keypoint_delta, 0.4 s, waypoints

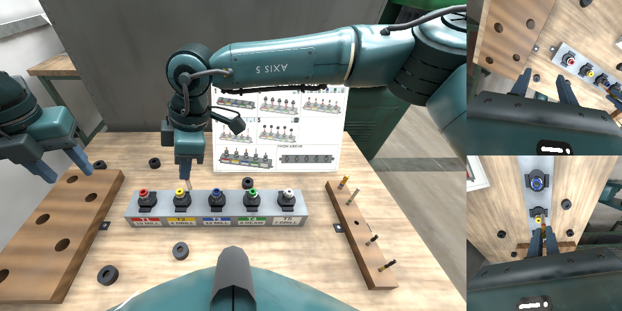R -103 311 276, -22 97 -6, 23 0 -97, 8. L -305 275 241, -2 100 7, 95 0 30, 50. Base. Head 0 44. Camera 507, 0 69 72, 100 0 0

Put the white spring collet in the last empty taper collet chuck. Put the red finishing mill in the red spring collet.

R408501504500498505488498519 L399490497502500486502500486 B501500500 E501497
